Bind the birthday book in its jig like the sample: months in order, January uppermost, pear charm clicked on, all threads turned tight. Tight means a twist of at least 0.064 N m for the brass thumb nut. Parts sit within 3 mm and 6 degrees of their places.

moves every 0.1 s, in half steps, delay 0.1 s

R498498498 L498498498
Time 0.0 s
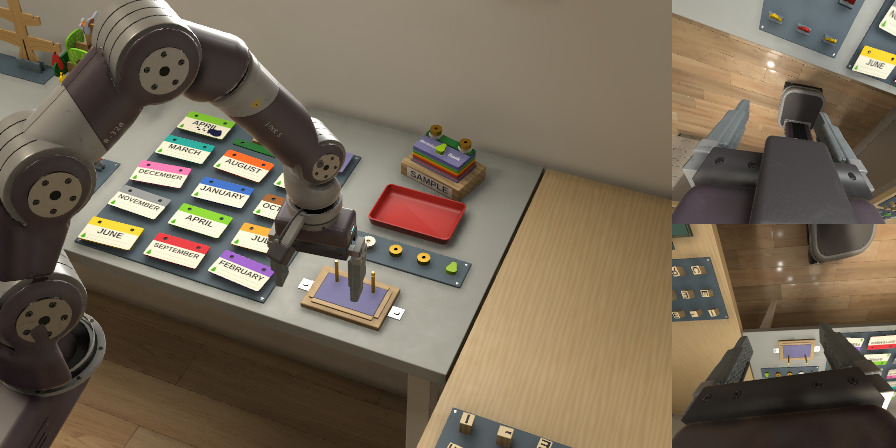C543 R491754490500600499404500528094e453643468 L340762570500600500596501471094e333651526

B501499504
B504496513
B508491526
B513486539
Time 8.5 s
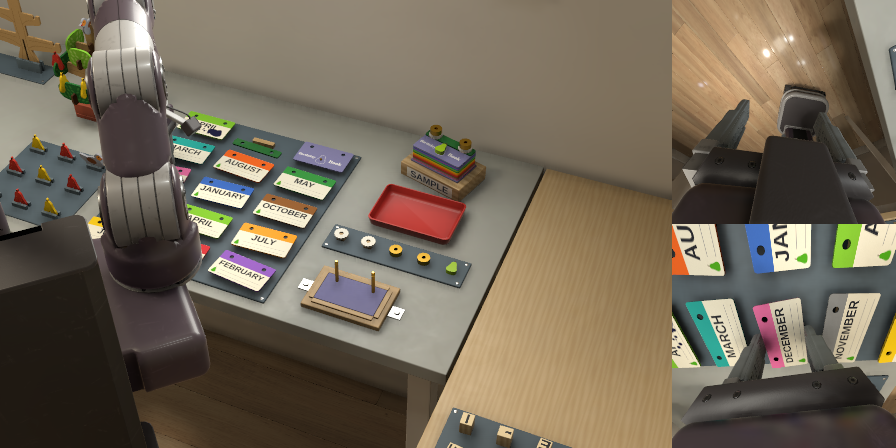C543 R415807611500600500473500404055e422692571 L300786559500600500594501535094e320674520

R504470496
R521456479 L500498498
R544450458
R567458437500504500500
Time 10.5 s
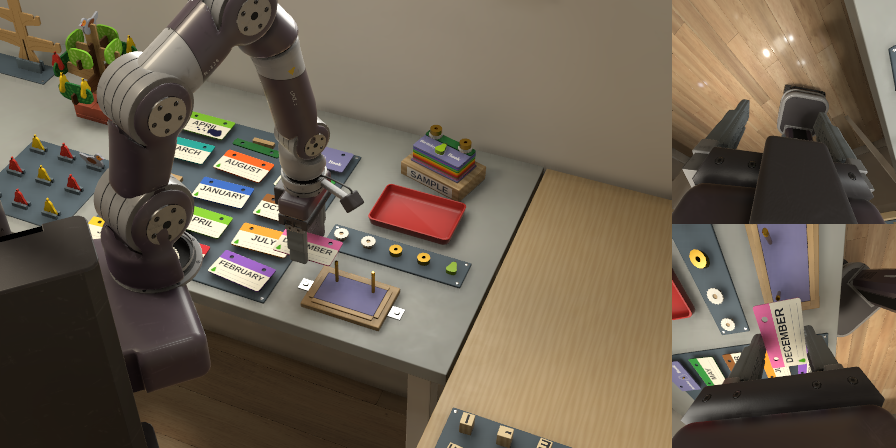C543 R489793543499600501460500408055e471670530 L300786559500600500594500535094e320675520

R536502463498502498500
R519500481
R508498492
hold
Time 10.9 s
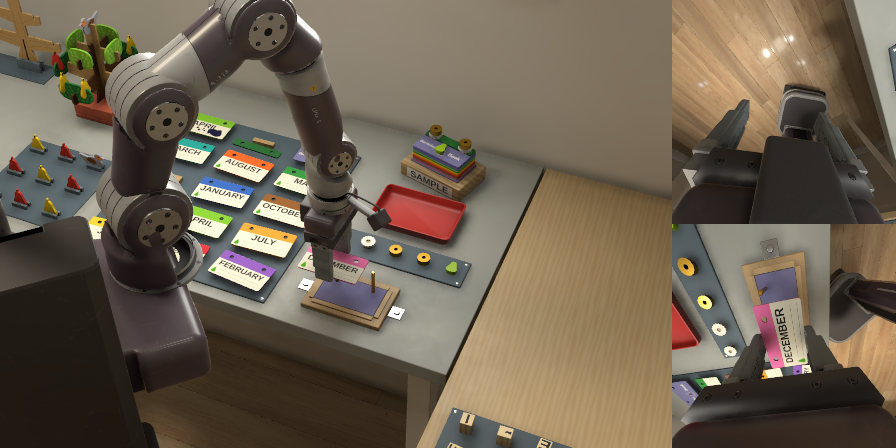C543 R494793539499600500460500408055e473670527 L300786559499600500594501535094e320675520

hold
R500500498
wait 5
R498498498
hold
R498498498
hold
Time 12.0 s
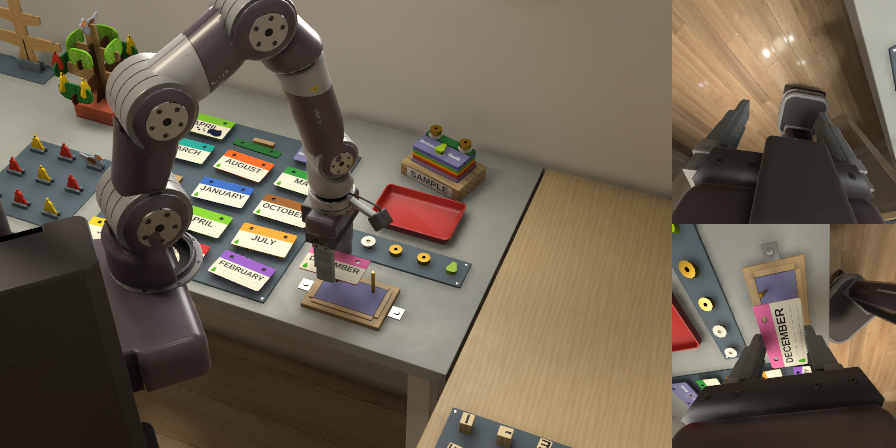C543 R494793539499600500460500409055e473670527 L300786559499600500594501535094e320675520

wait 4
R510500492
R520502489
R527504485
R527504487
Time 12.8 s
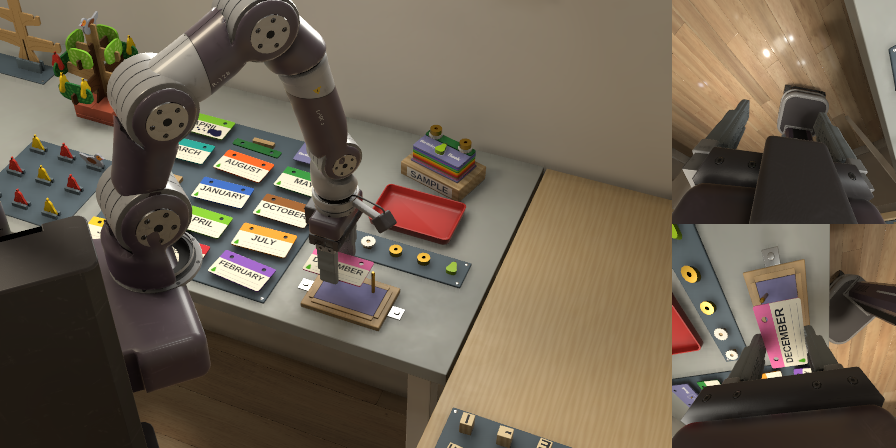C543 R497794538499600500460500408055e476671526 L300786559499600500594501535094e320675520

R518502491
hold
R500500496
R500502498
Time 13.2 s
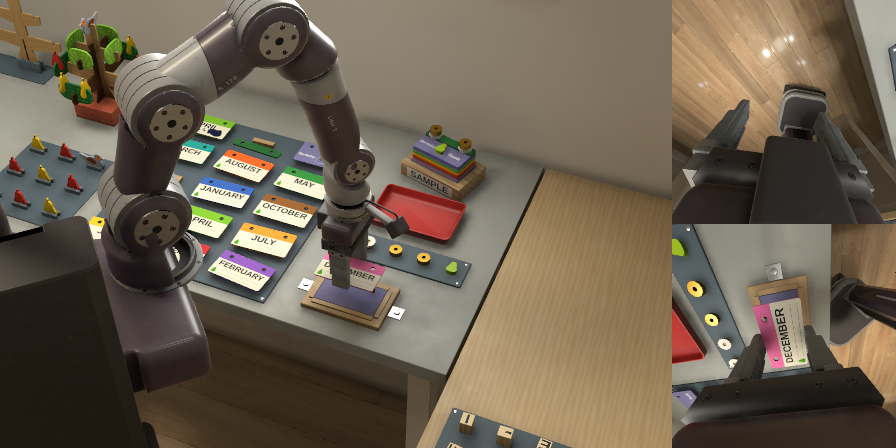C543 R500795536499600500460500408055e477672525 L300786559499600500594501535094e320675520

R500506498
R500510498
R498516498
R498520498
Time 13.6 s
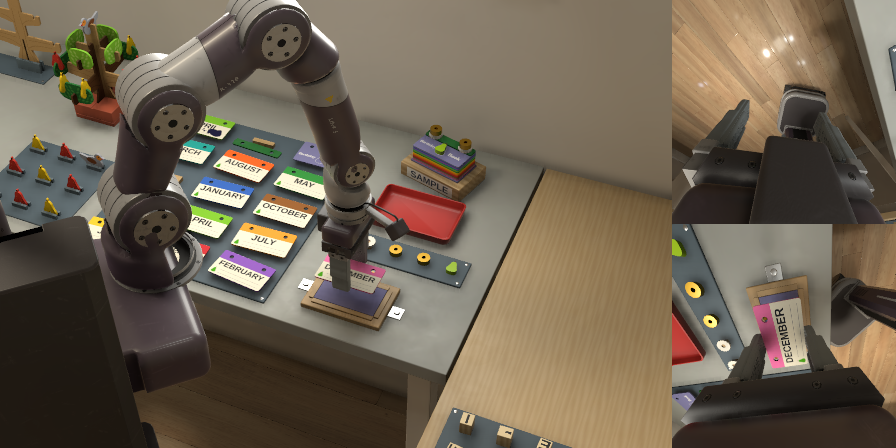C543 R500797536499600500460500409055e479674526 L300786559499600500594501535094e320675520

R498532498
R500542500
R500540498
R500528498
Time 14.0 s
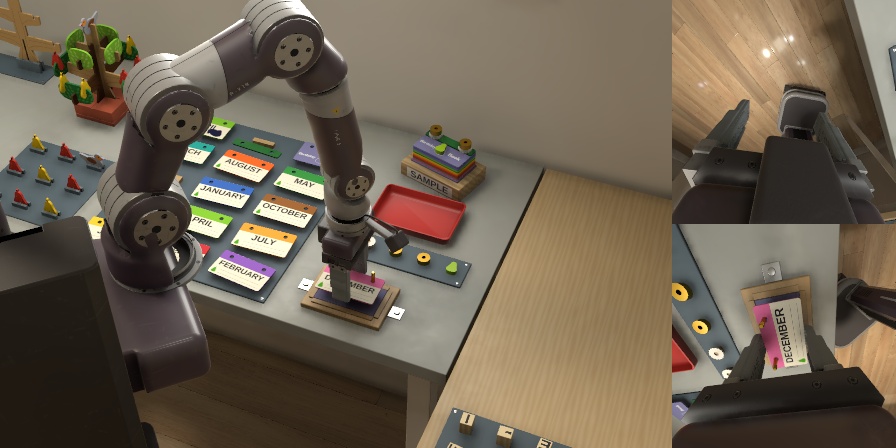C543 R500804536499600500460499408055e483680528 L300786559499600500594501535094e320675520

R500514498
R498504498500500500513
hold
hold
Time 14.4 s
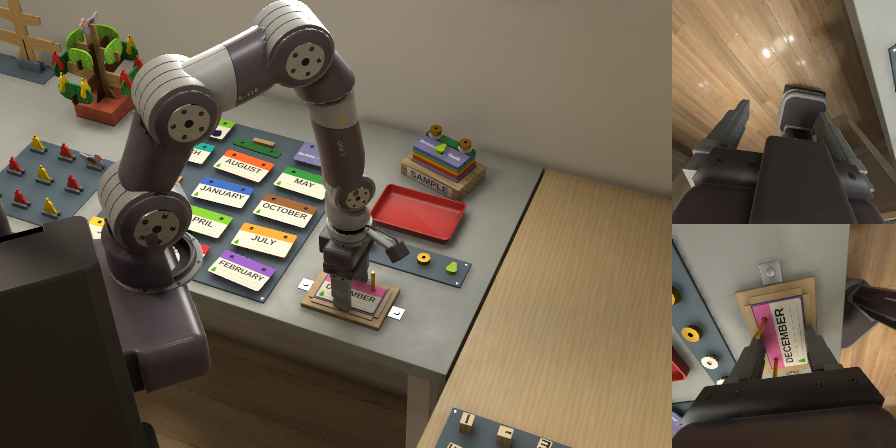C543 R500807536499600500460499409068e485682528 L300786559499600500594501535094e320675520

hold
R500496498
R500486498
R498472500
R490446504
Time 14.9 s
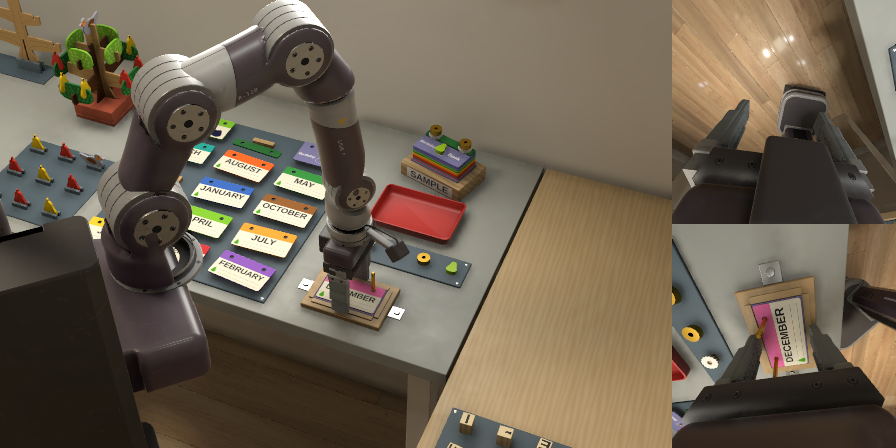C543 R500804536499600500460499409068e483680528 L300786559499600500594501535094e320675520

R480430509
R451444528
R422470547
R406490556500502500500
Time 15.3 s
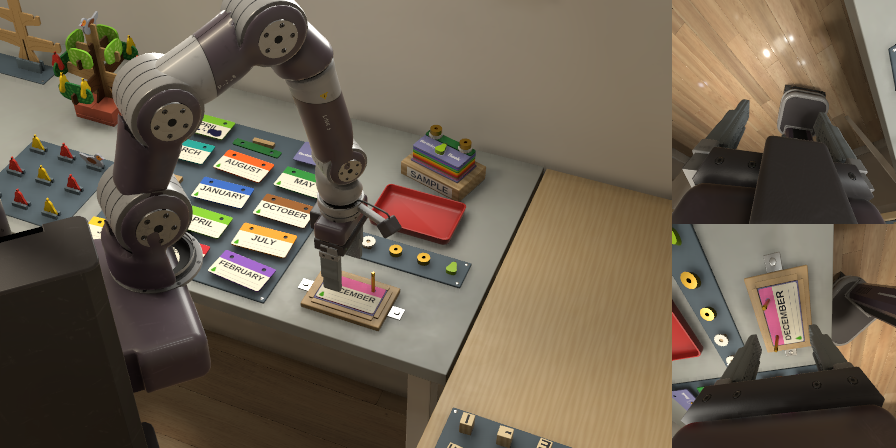C543 R494794540500600500460500409068e472670529 L300786559499600500594501535094e320675520

R402500558
R400504558
R402506558502500502500
R400508558
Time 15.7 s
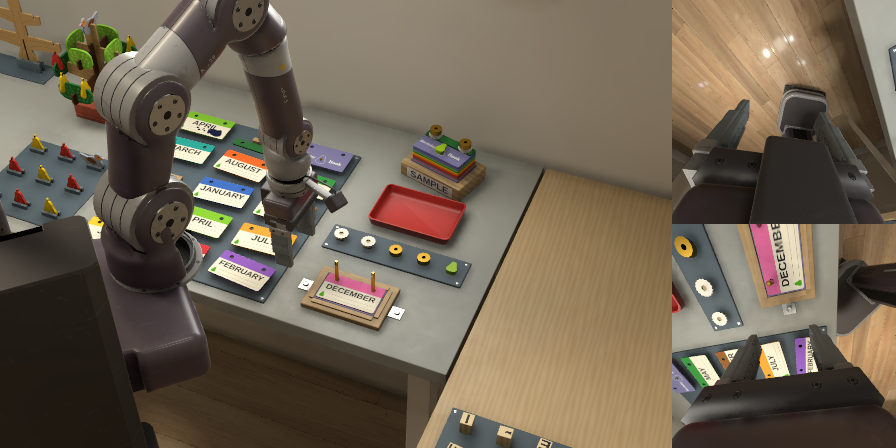C543 R474794552501600499459499409068e460670539 L300786559499600500594501535094e320675520

R400508556502502502500
R400508556
R400508558
R400508558
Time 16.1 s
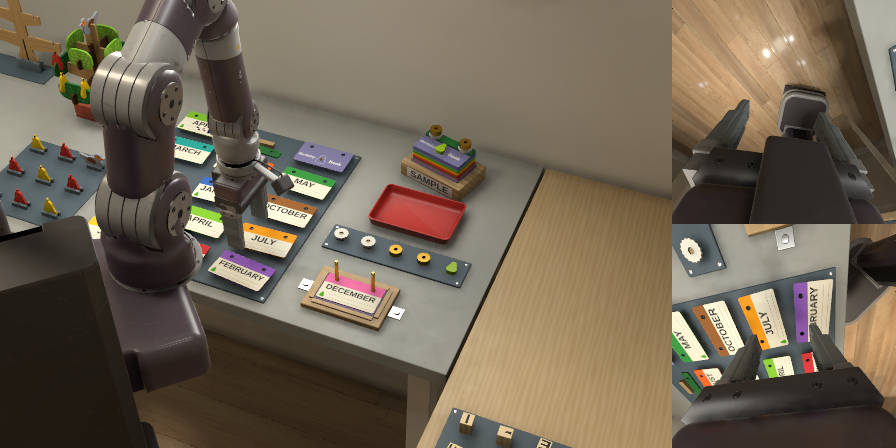C543 R451796566501600499458500409068e446671548 L300786559499600500594501535094e320675520

R400508558502502504500
R400508558
R400508558
R400508556
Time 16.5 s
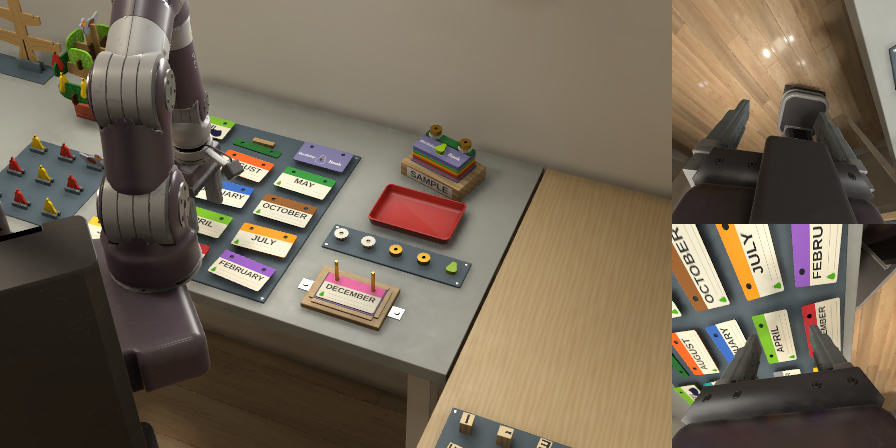C543 R431798578501600500457500410068e432675555 L300786559499600500594501535094e320675520

R402506556
R410506552502502502500
R420506547
R441504534
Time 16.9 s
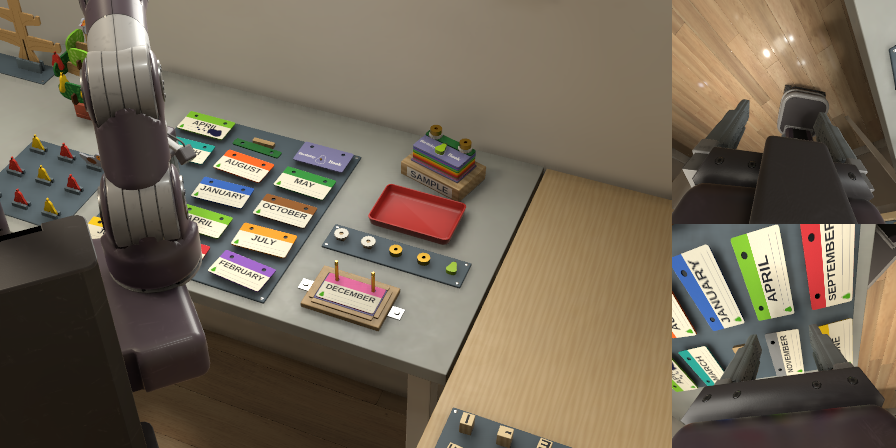C543 R413800589501600500456500410068e420679559 L299786559499600500594501535094e320675520

R461502520
R480500509
R492500504500500502500
hold
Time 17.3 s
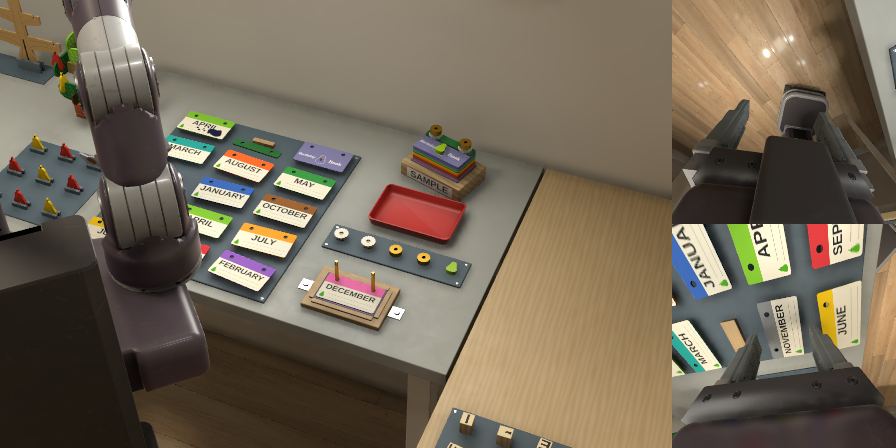C543 R408800592501600500456500410068e417681560 L299786559499600500594501535094e320674520

hold
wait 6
R502498498
hold
hold
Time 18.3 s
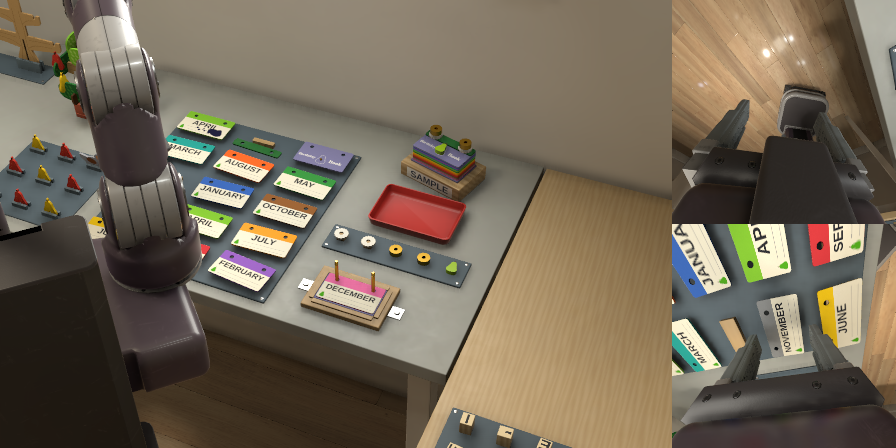C543 R408801592500600500456500410068e417681560 L299786559500600500594501535094e320675520

hold
R502510500
R502522500
R502530500
R500528500
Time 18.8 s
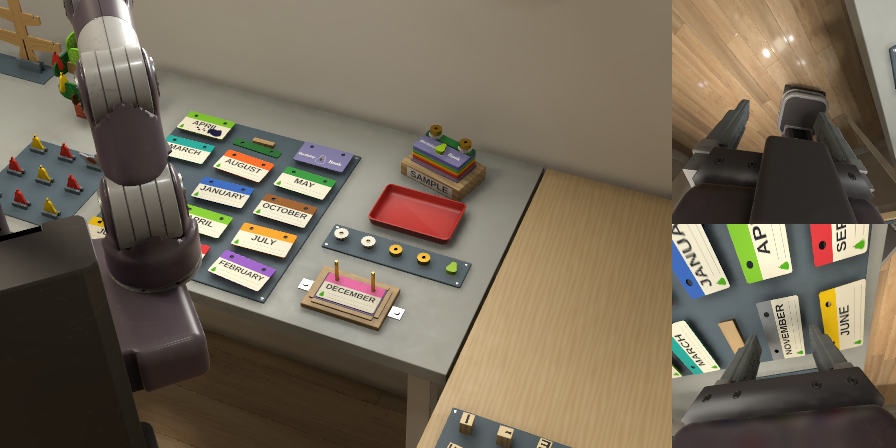C543 R408804592500600500456500410068e417684563 L299786559500600500594501535094e320675520

R500518498
hold
R502500498
R502500498500500500484
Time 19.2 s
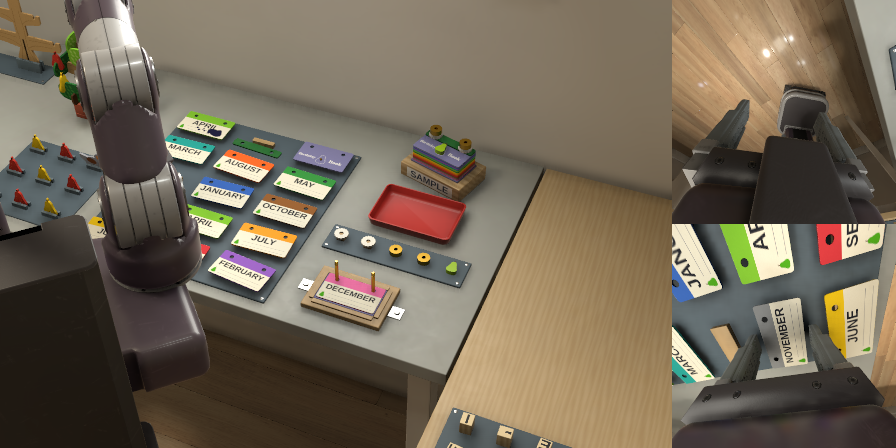C543 R408807592500600500456500410068e417686564 L299786559500600500594501535094e320675520

hold
R500498500
hold
R500496498
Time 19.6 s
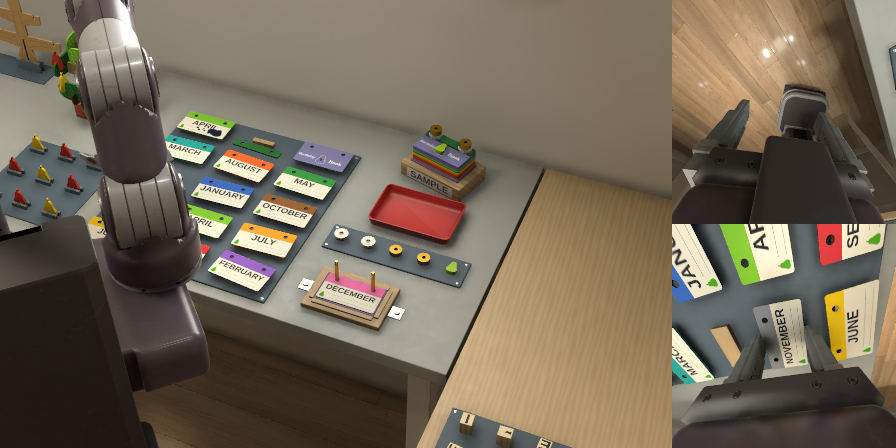C543 R408807592500600500456500410055e417686564 L299786559500600500594501535094e320675520

R500486498502500500495
R504476496
R523464485500500500500
R545458470
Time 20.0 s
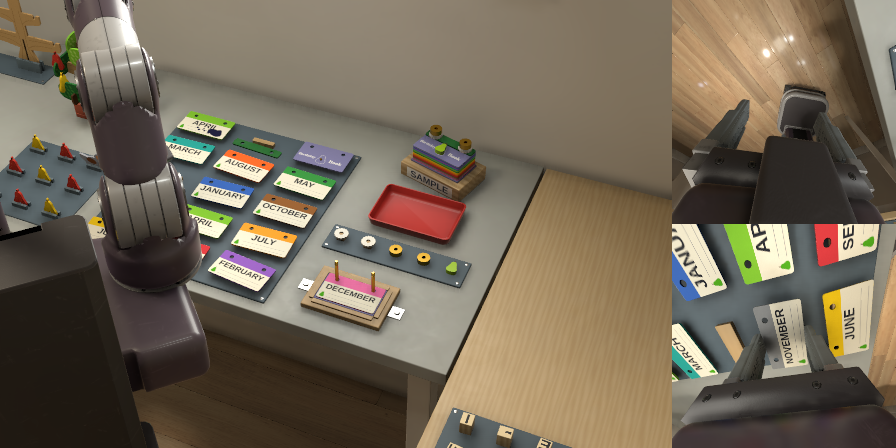C543 R409803591500600501456501410055e418682561 L299786559500600500594500535094e320675520

R570464457
R586476448
R594486442498498498500
R594492442
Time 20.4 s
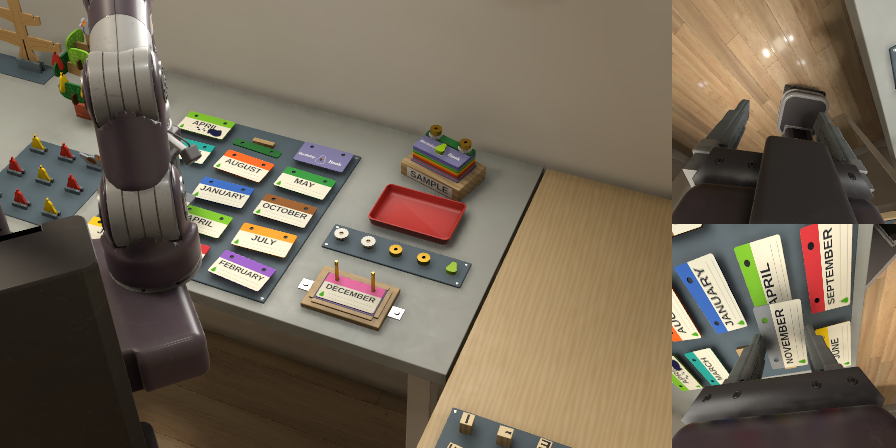C543 R426797582499600500457500410055e429675555 L300786559500600500594500535094e320675520

R592494442500498498500
R595494440e563484483 Le500500498
R595494440
R597494440
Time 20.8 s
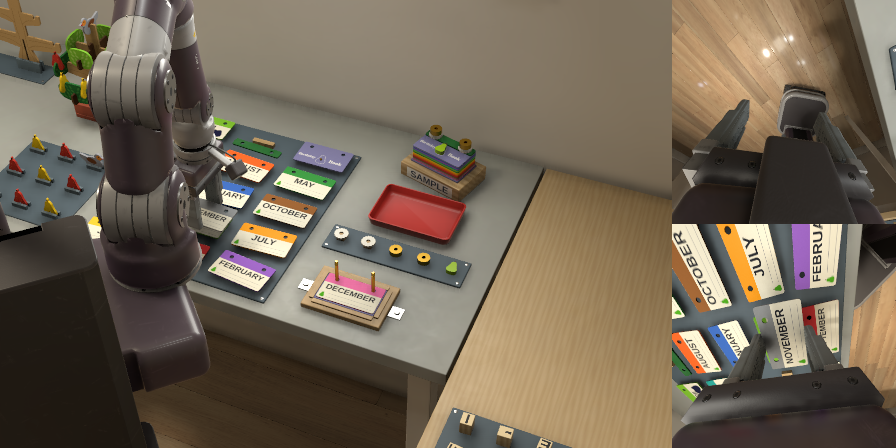C543 R445796570499600501457500410055e442671551 L299786559500600500594500535094e320675520

R595492440498498498500
R595492440
R595494440
R595494440
